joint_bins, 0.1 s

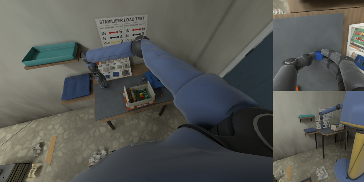R joints 84 1 -105 67 -78 -5 166, 841 116 833, 5 -10 -99, 98 -16 7, 14, tips 0 -19 176, 15 18 178, -15 18 178. Torso joints 779. Base. Head -17 53. Camera 130 -24 1586, 57 -18 -80, -29 -96 0

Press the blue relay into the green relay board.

129 128 129 129 127 128 129 1 128 129 127 128 128 128 128 128 128 128 128 128 128 128 128
